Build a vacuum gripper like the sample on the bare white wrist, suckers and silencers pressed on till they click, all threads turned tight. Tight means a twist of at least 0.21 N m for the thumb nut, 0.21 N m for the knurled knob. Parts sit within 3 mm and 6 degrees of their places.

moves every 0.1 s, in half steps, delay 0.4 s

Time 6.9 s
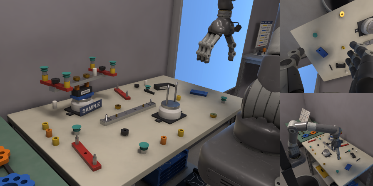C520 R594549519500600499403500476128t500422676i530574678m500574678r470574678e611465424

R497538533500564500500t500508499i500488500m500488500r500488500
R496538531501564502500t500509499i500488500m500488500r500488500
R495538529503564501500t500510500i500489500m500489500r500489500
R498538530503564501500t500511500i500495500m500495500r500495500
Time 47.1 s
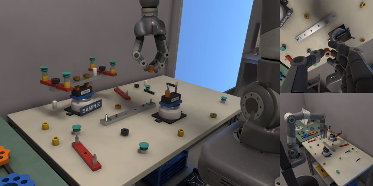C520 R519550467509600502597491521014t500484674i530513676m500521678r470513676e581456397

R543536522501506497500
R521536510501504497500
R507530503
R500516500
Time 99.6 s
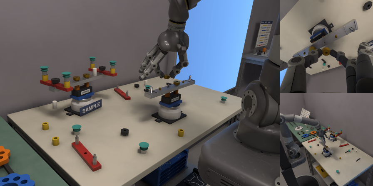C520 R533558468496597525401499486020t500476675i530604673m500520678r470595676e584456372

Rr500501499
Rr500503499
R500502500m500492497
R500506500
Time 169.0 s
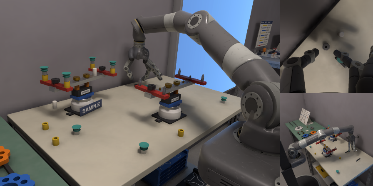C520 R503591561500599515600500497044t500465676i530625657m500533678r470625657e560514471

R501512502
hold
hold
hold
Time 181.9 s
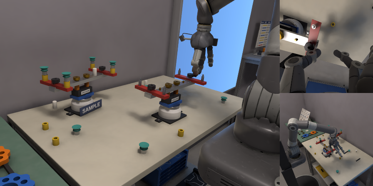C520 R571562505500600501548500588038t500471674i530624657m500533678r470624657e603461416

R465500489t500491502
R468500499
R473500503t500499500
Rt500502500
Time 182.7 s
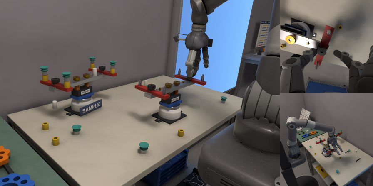C520 R562563500500600500547500588050t500459677i530624657m500533678r470624657e600460415

Rt500503499
R496500505t500503499
R489500512t500504499
R486500519
R487500525t500505499
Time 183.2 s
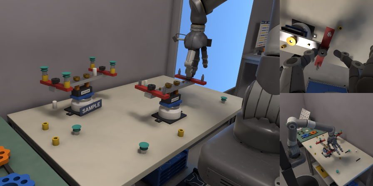C520 R562563500500600500547500588046t500463676i530624657m500533678r470624657e600460415

R496500527
R504500528t500506499
R510500527
R519500526t500507499
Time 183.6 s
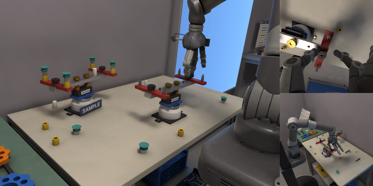C520 R560563502500600500547500588046t500463676i530624657m500533678r470624657e601462419

R526500519
R531500511t500507499
R530500502t500503499
R533498496
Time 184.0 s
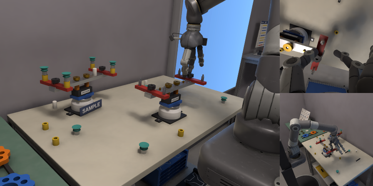C520 R560563508499600500548500588046t500463676i530624657m500533678r470624657e603464424

R527500490t500498500
R521502484t500496501e505494482
R516502478t500494501e503492479
R510500475t500493502
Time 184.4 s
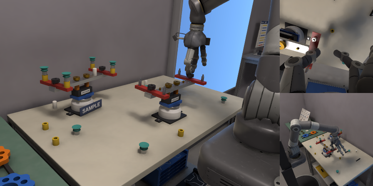C520 R566562510500600500548500588038t500471675i530624657m500533678r470624657e604464423

R503500475t500492502
R496502472t500491502
R489502472t500490502
R479500475t500489502
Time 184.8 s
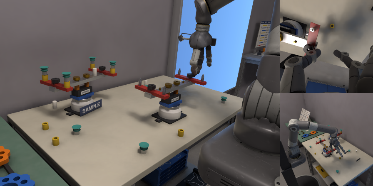C520 R570563507500600500548500588038t500471674i530624657m500533678r470624657e604462419

R475500483t500490502
R471500488
R469500496
R472498501t500498500
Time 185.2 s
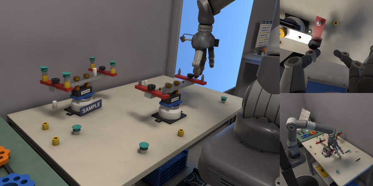C520 R570563501500600500547500588042t500467676i530624657m500533678r470624657e602460414

R477500508t500502499
R480500513t500505499
R483500518t500506499
R488500522
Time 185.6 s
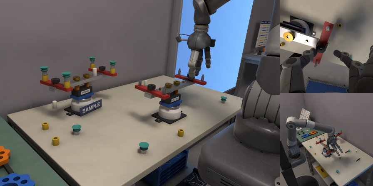C520 R564563500500600500547500588050t500459677i530624657m500533678r470624657e600460414

R491496520t500505499
R492486510t500505499
R495482496t500506499
R501490480t500505499e498492478
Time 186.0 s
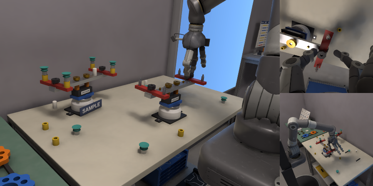C520 R560563503500600500547500588048t500462676i530624657m500533678r470624657e601461419

R507500474t500501500
R508508476t500499500
R507510481
R507512481
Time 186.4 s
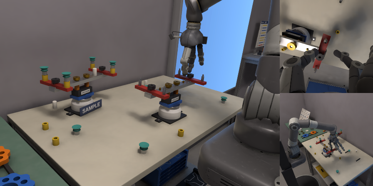C520 R559560504500600500547500588043t500466676i530624657m500533678r470624657e601461418

R506508487500480500500
R503504493500446500500
R501500497500422500500e519504507
R500500500500414500500
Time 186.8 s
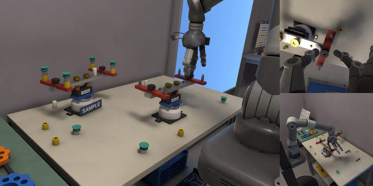C520 R561562498500600500547500588043t500466675i530624657m500533678r470624657e599459413

R502500499500414500500
R499500498499414498500
R500500500499434498500e522508512
R501500502500470500500
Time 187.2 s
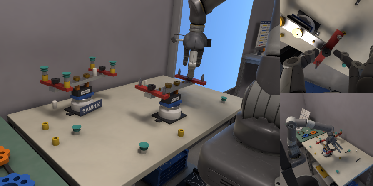C520 R561563497500600501497499600043t500466675i530624657m500533678r470624657e602460413

hold
R499500498500500500500
hold
hold
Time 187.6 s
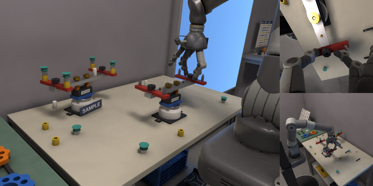C520 R561563497500600500452500588043t500466675i530624657m500533678r470624657e606461415

Rt500508500m500492500
Rt500511500m500488500
Rt500511500m500488500
Rt500511500m500488500
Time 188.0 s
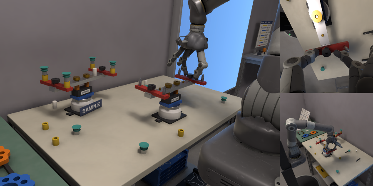C520 R561563497500600500452500588043t500466675i530624657m500532678r470624657e606461415

Rm500499500
R500500500t500507498i500497502m500487495r500497502
Rt500515493i500493506m500473487r500494505
Rt500521489i500492506m500463481r500493506
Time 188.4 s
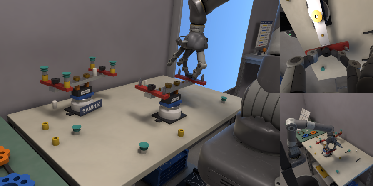C520 R561563497500600500452500588024t500475676i530624657m500523679r470624657e606461415

R500500500500516500500t500521490i500492506m500465483r500492506
R500498500500542500500t500523490i500492506m500464483r500492506
R500498500500560500500t500522491i500492505r500492506
R500498500500566500500i500492505r500492505
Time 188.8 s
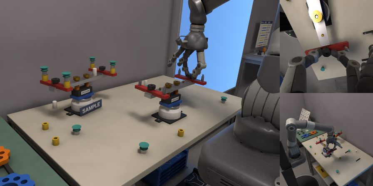C520 R561563497500600500453500588021t500477675i530617663m500522677r470619662e606461415

R500498500500566500500i500492505r500492505
R500498500500566500500i500492505r500492505e490498495
R500498500500566500500i500492504r500492505
R500498500500566500500i500492504r500492504
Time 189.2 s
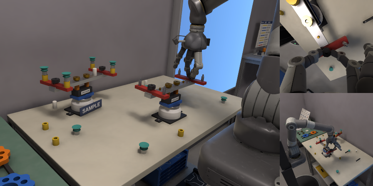C520 R561563497500600500497500600021t500477675i530608669m500522677r470609669e602460414

R500498500500566500500i500493504r500495502
R500498500500566500500
R500498500500566500500i500497502r500496501
R500498500500566500500e496498498
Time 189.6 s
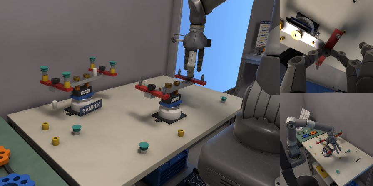C520 R561563497500600500546500589021t500477675i530599674m500521677r470599675e599459412

R500498500500566500500
R502498499500566500500
R500498500500566500500
R500498500500566500500
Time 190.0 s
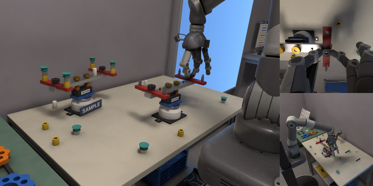C520 R561563497500600500584500555021t500477675i530595676m500521677r470595676e597459412

R500498500500566500500
R500498500500566500500
R502498499500566500500e499500498
R502498499500568500500
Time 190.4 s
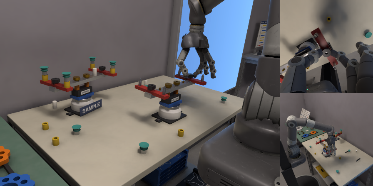C520 R561563497500600500599500513021t500477675i530595676m500521678r470594676e595458411

R500498500500552500500
R500498500500524500500
R500498500500508500500
hold
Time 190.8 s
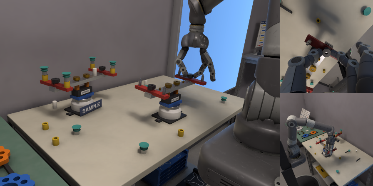C520 R561563497500600500591500459021t500477675i530595676m500521678r470594676e594458411

hold
hold
hold
R502496499
hold
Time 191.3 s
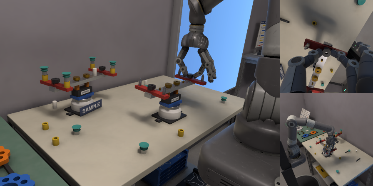C520 R561563497501600500589499454021t500477675i530595676m500521678r470594676e593458411

hold
Rt500512496m500481493
Rt500501500m500499500
Rt500499500m500501500
Rt500497500m500503500
R500498500502502499500t500497499m500503499
Rt500495499i500508496m500505499r500509496
Rt500495500i500517491m500505500r500519490
R500502500500494500500i500517490r500518490
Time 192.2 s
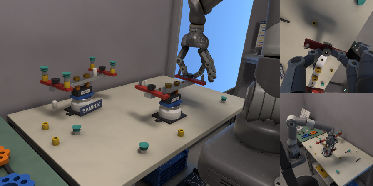C520 R561562497500600500589500454025t500474676i530595676m500523678r470594676e593458411

R500502500500462500500t500498500i500516489r500516490
R500500500498426501500i500512491r500513491
R500500500498410501500i500512491r500511492e513502506
R500500500498410501500r500507494
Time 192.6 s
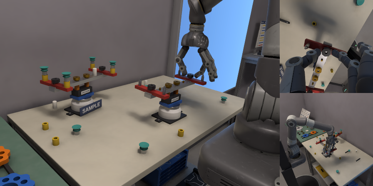C520 R561562497501600501589499455036t500469676i530609669m500528678r470609669e593458410

R500498500500410500500i500504496
R500498500500410500500i500502498
R499500498500410500500r500504496e515502505
R502500499500410500500
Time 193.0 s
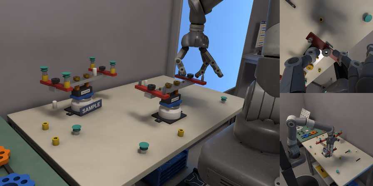C520 R561562497500600500600500507037t500469676i530622660m500529678r470622659e595458411

R502500499500408500500r500505496
R500500500500408500500
R500500500500410500500e521506510
R500500500500416500500r500501499
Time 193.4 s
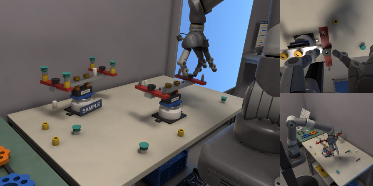C520 R561562497500600501565499576037t500469675i530625657m500529678r470621660e597459412

R500500500498448501500
hold
hold
hold
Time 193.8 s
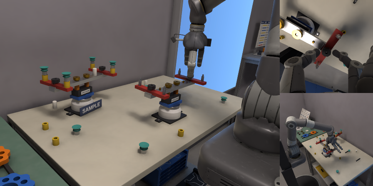C520 R561562497500600501510499599037t500469675i530625657m500529678r470625657e601459413

Rt500503500m500496500
Rt500511500m500488500
hold
Rt500511500m500492500
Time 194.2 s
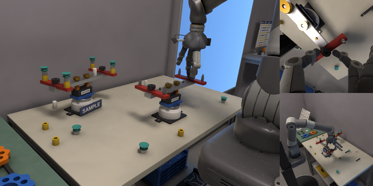C520 R561562497499600500495500600037t500469675i530625657m500529678r470625657e602460413

Rt500503499i500499501m500493497r500499501
Rt500511495i500494505m500479491r500496504
Rt500519491i500493506m500466483r500493506
Rt500523490i500493506m500463482r500492507
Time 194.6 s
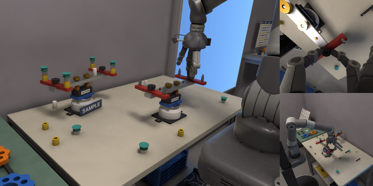C520 R561562497499600500495500600026t500475676i530625657m500524679r470625657e602460413

R502500499502504499500i500492506r500490508
R502498499500526500500i500492506r500492506
R500498500499548498500i500492506
R500500500499558498500i500492505r500495503
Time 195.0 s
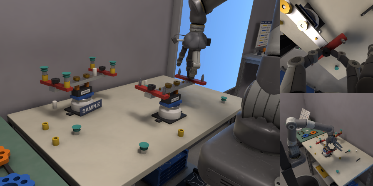C520 R561562497499600500496500600023t500476675i530618663m500522678r470617664e602460413

R499498498500562500500i500492505
R501498497500562500500i500492505r500498501
R502500499500562500500i500492504r500495503e495498496
R499498498500562500500r500494503
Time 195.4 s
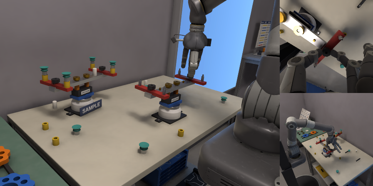C520 R561563497500600500525500597021t500476675i530610669m500521678r470610669e599459413

R500498500500560500500
R500500500500500500500i500496502r500496502
Ri500496502r500495502
hold
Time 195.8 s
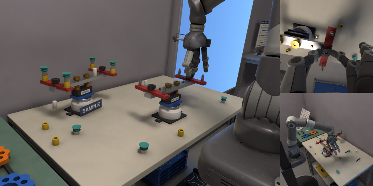C520 R561562497500600500566500575022t500476675i530600674m500521678r470605672e597459412

Rr500495502
Rr500496502
Rt500521491m500467484
Rt500510496m500483494r500499500
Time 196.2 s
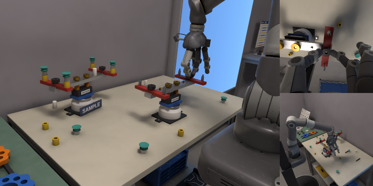C520 R561562497500600500565500576021t500476675i530596676m500521677r470598675e597459412

Rt500499500m500500501r500502499
Rt500498500m500501500
Rt500497500m500503500
R500500500501500502500t500497500m500503499
Rt500494500i500510495m500507500r500510495
Ri500517491r500517490
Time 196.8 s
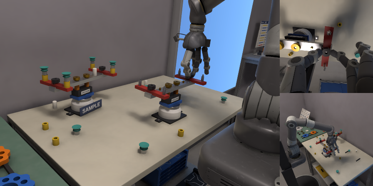C520 R561562497500600500566500575024t500475675i530595676m500522678r470596676e597459412

Ri500523486r500516490
R500490500i500519487r500516489
R500472500i500511492r500512491
R496454505i500507494r500510493
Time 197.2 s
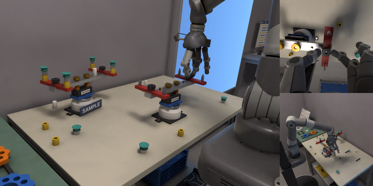C520 R561562497499600501566500575035t500470675i530603673m500528678r470605671e597459411

R491446513503502501500i500504496r500506495
R486452526i500503497
R478468540502500503500i500502498e520512539
R469488558503500505500e528520563
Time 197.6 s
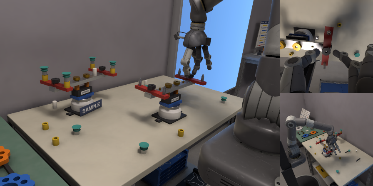C520 R561558497499600501566500575039t500468675i530621661m500530678r470620661e596458409

R462506570505502504500e524530577
R452520576505502504500
R451532579506502506500
R452540581508502505500
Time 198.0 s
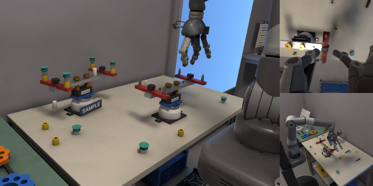C520 R557549504498600503566499575039t500468675i530624657m500530678r470624657e598460416

R454542580508500505500
R451544579509500506500
R454546580509502506500e485550569
R456546579510502505500e482554569
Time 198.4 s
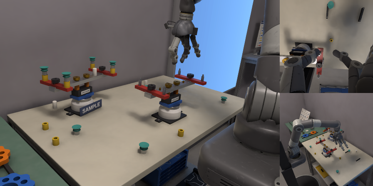C520 R547554521495600506568499574039t500468675i530625657m500530678r470624657e599469436

R456546579509502506500
R454546580509502506500
R453546578509502503500
R454546577509500503500
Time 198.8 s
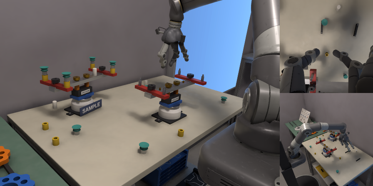C520 R537564539492599510568498573039t500468675i530625657m500530678r470624657e595481452

R455544574509500506500
R461540568509502506500
R468536557
R477530538507500503500
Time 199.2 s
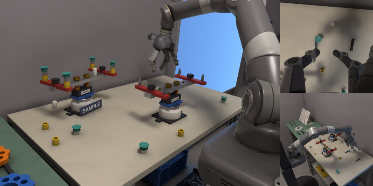C520 R527574556489598515569497572039t500468675i530625657m500530678r470624657e586495465

R488528522e497526514
R495518510
R498508504
hold
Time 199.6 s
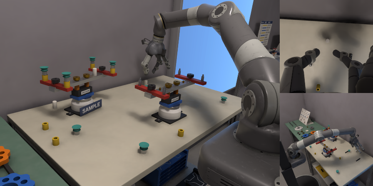C520 R519583570486597518570496571039t500468675i530625657m500530678r470624657e578508472

hold
R500502500m500499500
R498516504t500502500m500496499
R494530506t500508498i500495504m500487496r500495504
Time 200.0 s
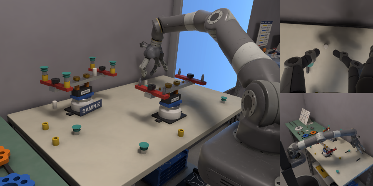C520 R518586572485597520570496572039t500468675i530625657m500530678r470624657e578510473

R492542510t500502500i500499500m500496499r500499500
R493544512t500509498i500495504m500487497r500496504
R495538508t500498501i500503498m500506502r500503497
R496526505i500503498m500506502
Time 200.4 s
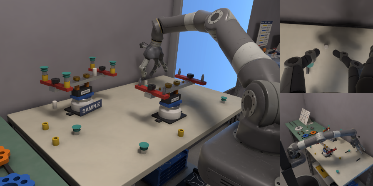C520 R518588572485597520570496571036t500469675i530624657m500528678r470624657e577512474

R498512501
Rr500505496
Ri500501499r500505496
hold
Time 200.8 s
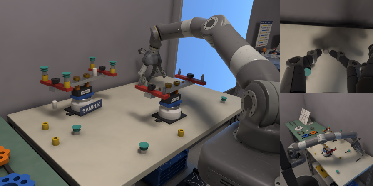C520 R516597574485597520570496572024t500474675i530623658m500521676r470623659e576517476

Rt500503500m500496500
Rt500504500
Rm500495500
Rt500504500m500495500
